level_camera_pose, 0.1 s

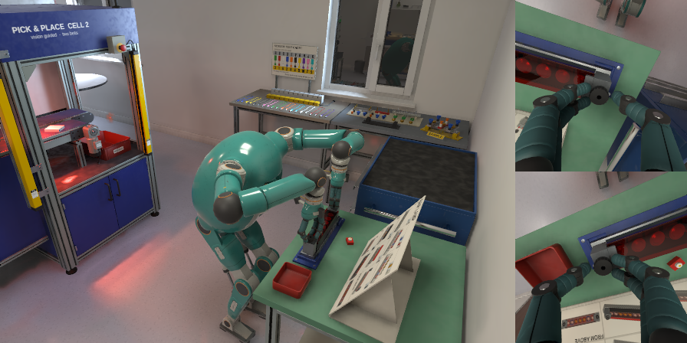R 195 769 988, 1 100 0, 73 -1 68, 29, tips 0 -23 145, 12 23 147, -12 23 147. L 328 772 1220, 0 100 0, 28 0 96, 29, tips 0 24 145, 12 -22 147, -12 -23 147. Base. Camera 874, 1 46 89, 100 -1 0
R549692497501600500573499568029t500500500i500500500m500500500 L582693555500600500528500596029t500500500i500500500m500500500 B500500500

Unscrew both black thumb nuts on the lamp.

R549692497501600500572499570020t500504500i500495500m500495500 L582693555500600500525500597020t500495500i500505500m500505500
